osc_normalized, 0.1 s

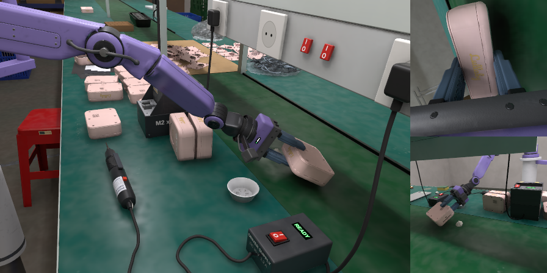R 724 318 65, 82 37 -43, -40 -18 -90, 42. Camera 755 -351 441, -32 82 -47, 92 39 4

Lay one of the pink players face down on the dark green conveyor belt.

[0.008, 0.007, -0.018, 0.000, 0.000, 0.000, 0.19]
